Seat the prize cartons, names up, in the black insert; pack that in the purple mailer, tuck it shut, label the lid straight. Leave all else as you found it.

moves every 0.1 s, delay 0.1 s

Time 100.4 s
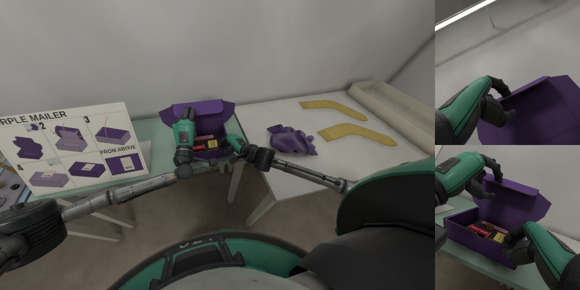C553 R503631339453586520476466591000t515541623i524555625m506552625r490543556l478542551e604583264 L476606357506532594507594467037t515475624i523425623m506420626r490458563l479460556e409585258

Ri497487495 L497507505i501506502m499512498
L498502501i501506502m499513498r500501501l500500502
L499497496m499514498
L500491493m500512498r500501501l501500501
L500485493m500510498r500500501
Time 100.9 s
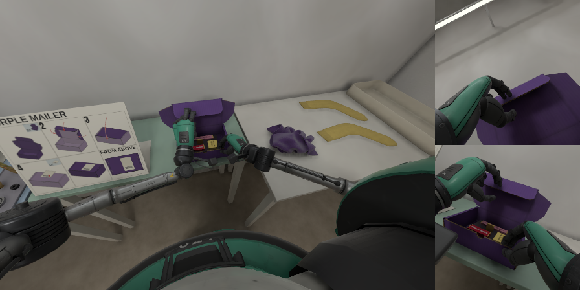C553 R503631339453586520476466591000t515541623i525555625m507552625r490543556l478542551e604583264 L476607357505532594507594467031t515475624i524431625m505428625r490459565l478461559e410586258

L500481495m501507499r500500501
L500480497
L500483498
L500486499m500501500e495494502
L500491500m500499501
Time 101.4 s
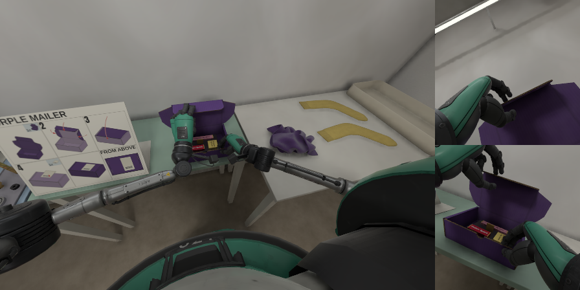C553 R503631339453586520476466591000t515541623i525555625m507552625r490543556l478542551e604583264 L476598354505533594508594467026t515475624i524431625m506436624r490460566l479461559e406584256

Lm500498501
Lm500497501
Lm500497500
Rt501527487i496487494m498481488 Lm500497500
Lm500498500
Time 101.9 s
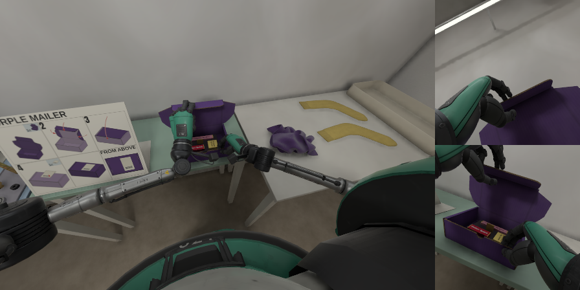C553 R503631339453586520476466591000t515541623i525555625m507552625r490543556l478542551e604583264 L476595355505533594508594467028t515475624i524431625m506433625r490460566l479461559e405583257

Lm500498500
hold
hold
R500499500t501524489i497489495m499485490 L499496496498500500500m500501500
Rt500511496i499495498m500493496 L499491491496500499500
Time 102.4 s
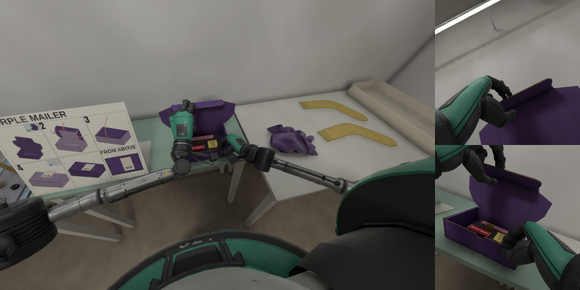C553 R503631339453586520476466591000t515541624i525555625m505551625r490543556l478542551e604584264 L476596355505533594508594467029t515475624i524431625m506430625r490460566l479461559e405583257

R500498500t500499500i500501500m499500500 L498487483492500498500
R500497500i500501500m499501500 L495485477489500497500
R500491500t500499500i500502500m499502500 L494485480489500497500
R501483500t500499500i500502500m500502500 L492486487490500497500
R503478504500501500500t500496500i500504500m500505500 L490484491489500497500e485487496
